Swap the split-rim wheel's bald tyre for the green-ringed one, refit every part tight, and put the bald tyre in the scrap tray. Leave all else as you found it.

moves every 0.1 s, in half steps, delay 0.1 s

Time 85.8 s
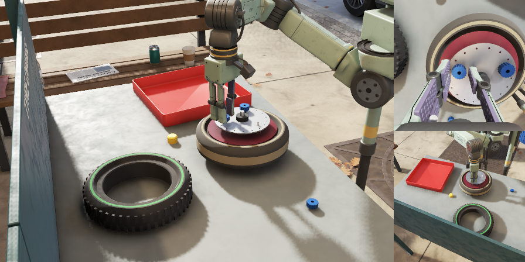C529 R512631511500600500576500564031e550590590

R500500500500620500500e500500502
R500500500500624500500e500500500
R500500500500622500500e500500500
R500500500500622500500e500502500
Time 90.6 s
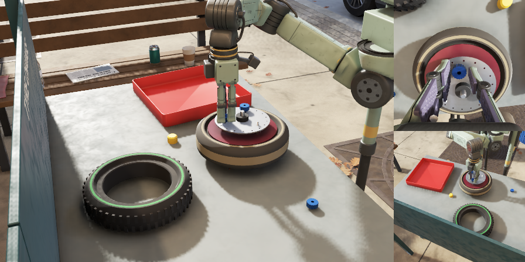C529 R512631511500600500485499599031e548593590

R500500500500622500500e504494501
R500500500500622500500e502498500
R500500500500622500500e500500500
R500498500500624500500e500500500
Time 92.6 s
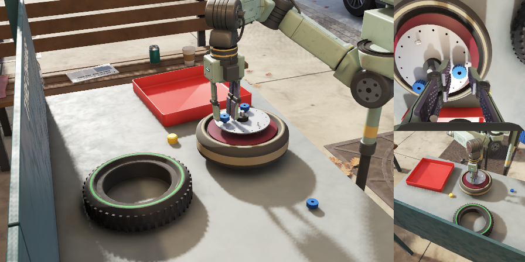C529 R512631510500600500407500463026e550590590

R500500500500386500500
R500500500500376500500
R500500500500378500492e488522497
R500500500500378500500e494510499
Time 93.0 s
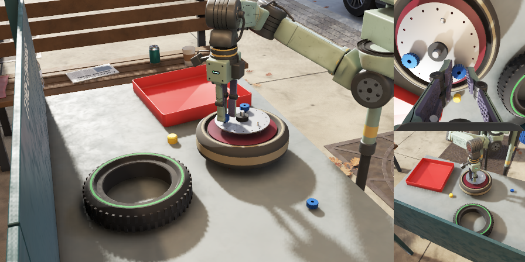C529 R512631510500600500452500412023e546597590

R500500500500376500500e498502500
R500500500500378500500e502498500
R500498502500380500500e500502500
R500498502500378500500e502496500
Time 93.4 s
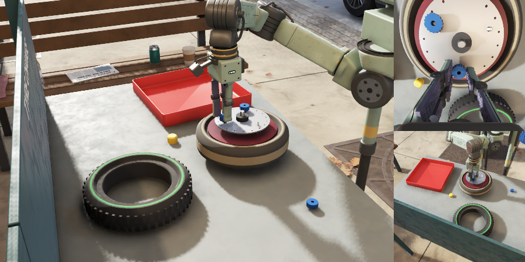C529 R512631510500600500549500413023e546598589

R500498500500380502500e500498500
R500496500500380502500e502496500
R498496500500378500500e502494499
R498496500500380500500e500498498
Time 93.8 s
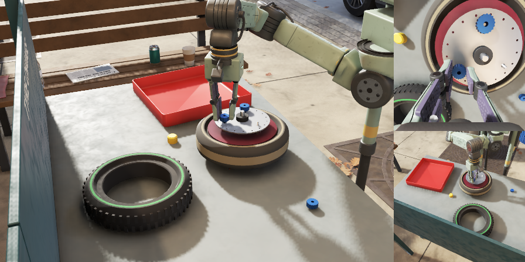C529 R512631510500600500599500484023e546598590

R498494500500380502500e502494499
R498494500500378502500e498502500
R498494500500378500500e499500498
R498494500500378500500e497502497
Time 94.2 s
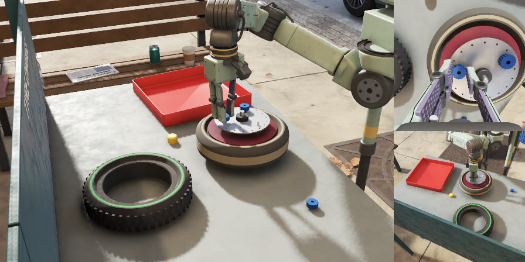C529 R512631511500600500574500567023e546598589

R498494500500380502500e502494500
R500494498500378502500e500496498
R500494498500378500500e502496499
R500494498500378500500e502494499
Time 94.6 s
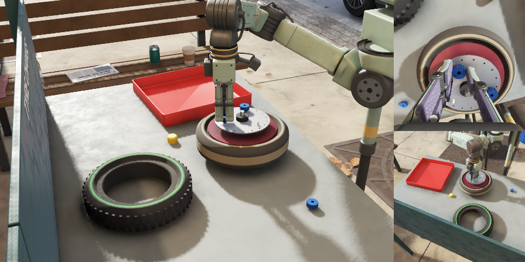C529 R512631511500600500494500600023e545598589

R500494498498378500500e498502500
R500494500500386500500
R500500500500430500500
R500502500500472500500
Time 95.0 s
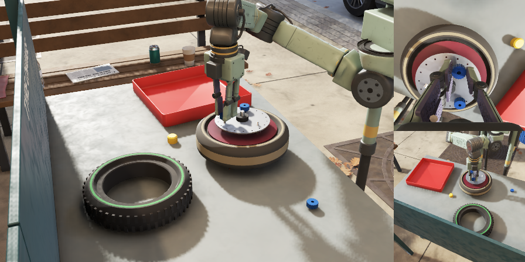C529 R512630511500600500422500563023e545600589

hold
hold
R500486500500502500490
R501470496500506500500
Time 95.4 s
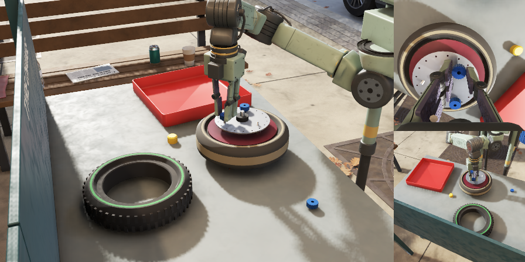C529 R512630511500600500419500558023e544601589

R510468484500522500500
R518478467500544500500e505460479
R529490445500570500500e507448469
R540496427500592500500e508442457
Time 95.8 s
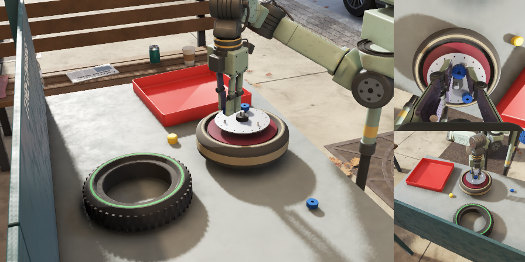C529 R514624505500600500435500576023e544596586

R543500422500602500500e512440451
R546500418498608500500e506450448
R544500420498608500500e489478444
R544500420498606500500e475500439
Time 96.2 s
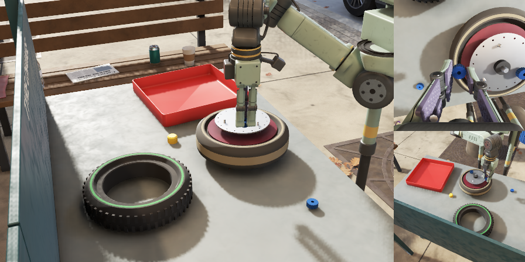C529 R524624489500600501505499600023e546583575

R544500420498606500500e472510436
R543500422498606500500e475512432
R544510420498608500500e478510429
R544526420500606500500e480514427
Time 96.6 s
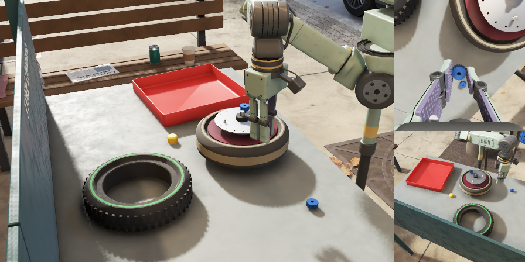C529 R532624474500600500566500575023e541584561

R543552422500604500500e479522431
R544578420500606502500e473542430
R537592433498592501500e474550438
R532600444498576500500e473560448
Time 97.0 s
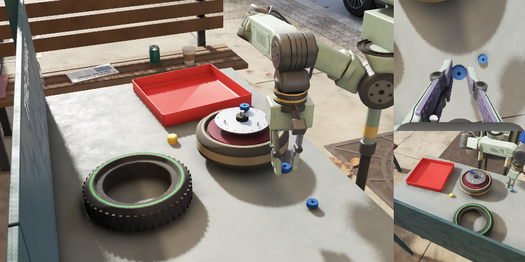C529 R542637455500600501600500498023e536589545

R521588464498552500500e475562465
R510572482498528500500
R503552495
R500532500
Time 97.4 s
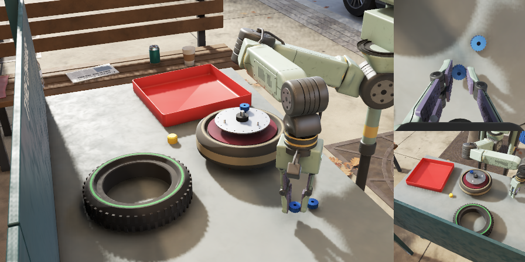C529 R546654448500600500594500467023e531601537

R500516500500500500500
R500506500
hold
hold
R500500500500500500510
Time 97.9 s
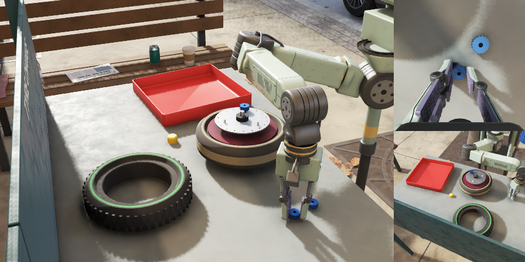C529 R546658448500600500594500466023e531603537

hold
hold
hold
R498492501
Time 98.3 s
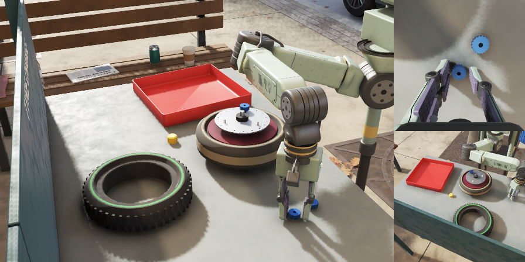C529 R546658448500600500594500466033e531603537

R498476501500502500500
R497450512500512500500
R494422527500530500500
R486404552500554500500
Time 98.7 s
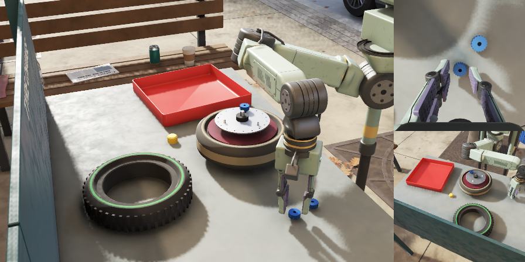C529 R546655448500600500594500465033e532600538

R480396577500582500500e518460570
R475404595500600500500e522464588
R472424600500606500500e526468590
R471448604502610499500e527480593
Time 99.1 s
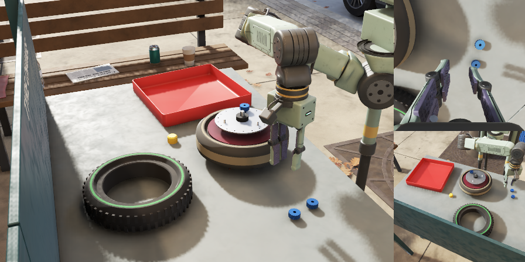C529 R542632464500600499560499420033e536591552

R474478603502608499500e531488594
R472496602502610499500e529504595
R474500603500610498500e537502595
R474502603500608498500e550492592
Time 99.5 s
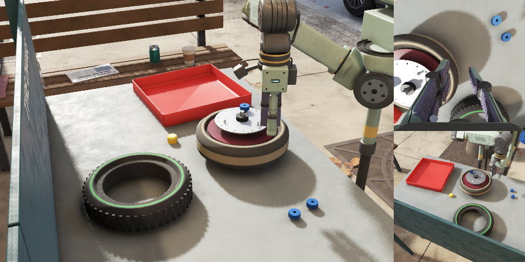C529 R536625486500600499483499401033e542588573

R471502606502610500500e549504588
R472500600502606500500e551504578
R472502600500608498500e567488573
R475500595500602498500e574476563
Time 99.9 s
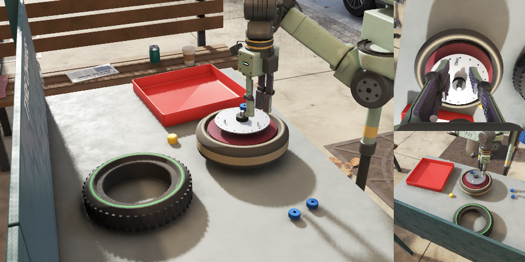C529 R530625507499600499418499443033e553588592

R480500577502582500500e559482545
R485502554502558500500e530504530
R491502531500534500500e506518518
R497512514500514498500e494520509
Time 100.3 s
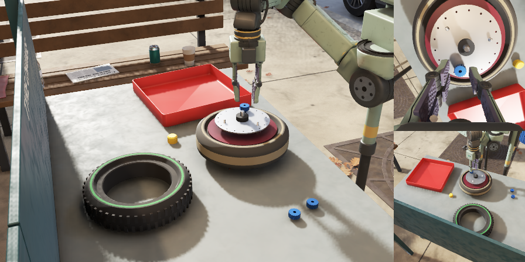C529 R526625523499600500400499498033e565586603

R499528504e492516506
R500534498502500500500e495514505
R500528498
R500518500
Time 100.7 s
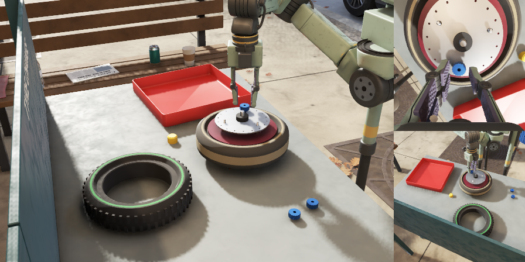C529 R525630526500600500400500508033e564590605

hold
hold
hold
R500500500500500500483
hold
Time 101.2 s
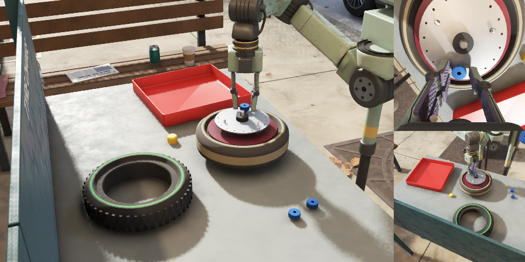C529 R525632526500600500400500508033e564591605

hold
hold
hold
hold
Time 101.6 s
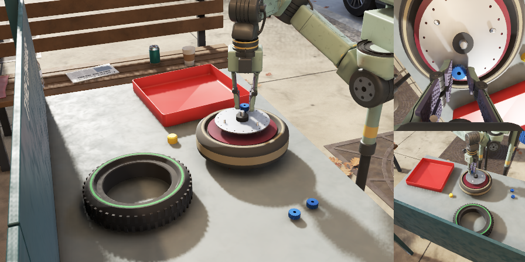C529 R525632526500600500400500508023e564591605

hold
R500498500500500500490
R500498500500474500500
R500498500500426500500
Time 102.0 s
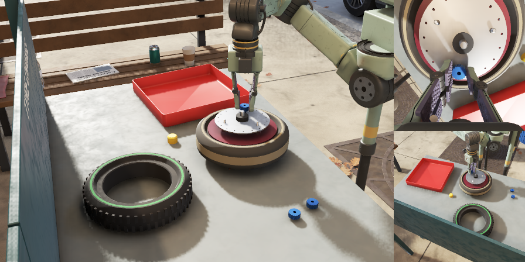C529 R525632526500600500400500508023e564591605

R500498500500392500500
R500498500500378500500e475538500
R500498500500376500500e494508501
R500498500500380500500e502498500
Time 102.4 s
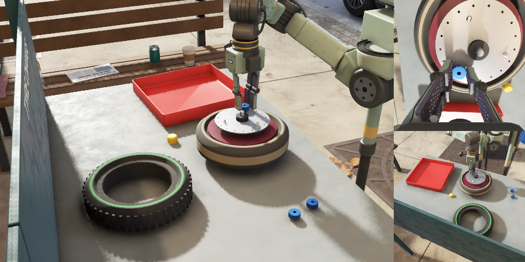C529 R525632526500600500418500443023e559598605

R500498500500378500500e498502500
R500498500500380500500e500500500
R500498500500378500500e502498500
R500498500500380500500e498504500
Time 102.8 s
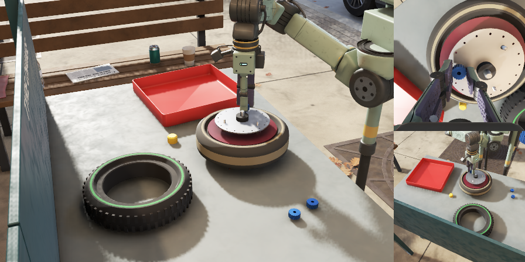C529 R526632526500600500492500400023e559598606

R500498500500380500500e498502500
R500498500500382500500e502496500
R500498500500382500500e500500500
R500498500500378500500e498502500
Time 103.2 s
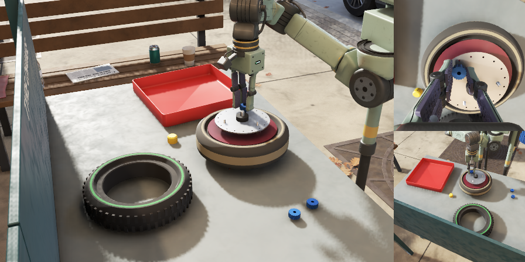C529 R526632526500600500564500423023e559599606

R498498500500380500500e500498500
R498498500500380500500e506490501
R498498500500380500500e502496500
R498498500500378500500e498502500
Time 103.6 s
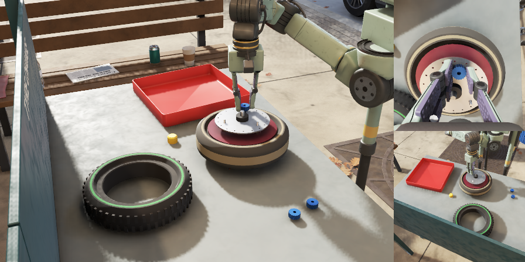C529 R526632526500600500600500501023e559598606

R498498500500380500500e500498500
R498498500500380500500e500500500
R498498500500378500500e498504500
R499498498500380500500e500500500
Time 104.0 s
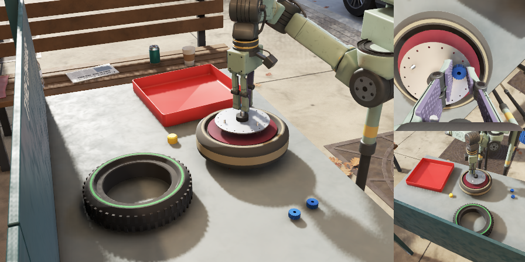C529 R526632526500600500553500585023e559598606

R500498498500380500500e500498500
R500498498500378500500e498504501
R500498498500380500500e498502500
R500498498500380500500e488516497
